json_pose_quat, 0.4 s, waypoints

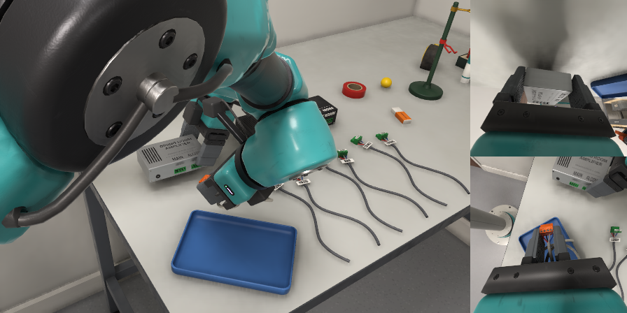R 649 -90 122, -10 66 -74, 97 23 7, 19. L 758 74 54, -33 10 -94, -30 -95 0, 75. Camera 293 -461 574, 58 54 -61, 70 -71 5
{"right": {"position": [0.649, -0.090, 0.122], "rotation": [0.259, -0.571, -0.739, -0.246], "gripper": 0.019}, "left": {"position": [0.758, 0.074, 0.054], "rotation": [0.027, -0.973, 0.150, 0.173], "gripper": 0.075}}

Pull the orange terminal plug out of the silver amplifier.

{"right": {"position": [0.646, -0.120, 0.116], "rotation": [0.221, -0.532, -0.798, -0.178], "gripper": 0.000}, "left": {"position": [0.759, 0.073, 0.028], "rotation": [0.027, -0.973, 0.150, 0.175], "gripper": 0.065}}
